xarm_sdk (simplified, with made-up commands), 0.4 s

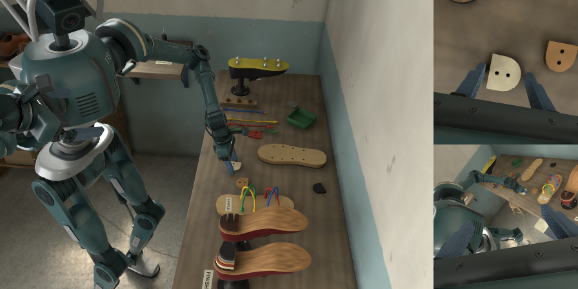R 306 -251 1344, 13 86 -50, 89 -32 -33, 110. L 437 274 797, 30 8 -95, 25 -97 0, 64. Base. Camera 832 -713 1809, -32 69 -65, 90 43 0
right.set_servo_cartesian([305.7, -250.8, 1343.7, -146.9, -53.3, 42.6])
right.set_gripper_position(850)
left.set_servo_cartesian([437.4, 273.5, 796.5, 179.8, -17.9, 14.8])
left.set_gripper_position(497)
base.move(0.0, 0.0, 0.0)

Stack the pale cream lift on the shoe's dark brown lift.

right.set_servo_cartesian([305.7, -250.8, 1343.8, -146.9, -53.3, 42.6])
left.set_servo_cartesian([438.8, 267.8, 814.6, 179.8, -17.9, 12.8])
left.set_gripper_position(307)
base.move(-0.1, 0.0, 0.0)
